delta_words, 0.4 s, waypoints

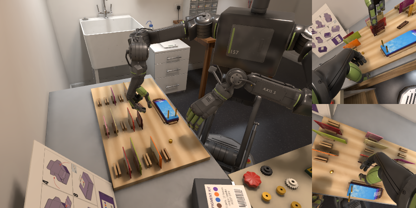R -39 499 663, 56 83 -9, -83 55 -12, 13, tips 15 33 124, 24 61 126, 7 61 125, -10 40 66, -21 39 60. L 162 529 614, -6 99 13, 91 0 41, 35, tips 15 -22 125, 21 -71 125, 4 -72 126, -12 -73 122, -27 -75 109. Base. Camera 618, 0 59 81, 100 0 0

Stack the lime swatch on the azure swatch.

R left 23 down 2 near 131 tipnear 12 ccw 7 tipleft 23 open 1t500500500i501501500m500500500r500500500l499500499 L right 0 open 1t500500500i500500500m500500500r500500500l500500500 B500500500
